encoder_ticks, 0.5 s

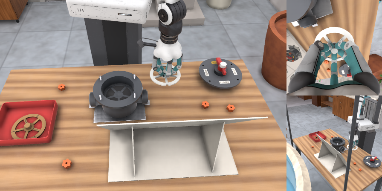R joints -51 24 127 0 28 -73, 317 324 111, 0 1 -100, -56 83 0, 16, tips 0 -16 146, 16 -5 146, 9 13 146, -9 13 146, -15 -5 146. Torso joints 726. Camera 969 345 724, -64 -11 -76, -17 99 1
1463,2324,3492,2050,2371,1221,16,0,-16,146,16,-5,146,9,13,146,-9,13,146,-15,-5,146,726

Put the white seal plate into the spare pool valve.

1655,2202,3530,2043,2461,1040,1,0,6,132,-13,4,124,-8,-12,124,9,-11,125,14,4,125,726
